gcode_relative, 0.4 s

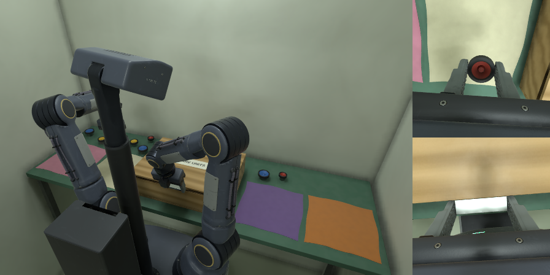R 277 40 118, 35 0 -94, 0 -100 0, 70. L 412 388 167, 9 0 -100, 1 -100 0, 37. Base. Camera -417 -340 846, 79 28 -54, 34 -94 0

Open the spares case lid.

T1 G91 G1 X7.3 Y-0.2 Z54.1 A-0.2 B-3.7 C0.0 S63.9
T2 G91 G1 X0.0 Y0.0 Z0.0 A0.0 B0.0 C0.0 S31.2
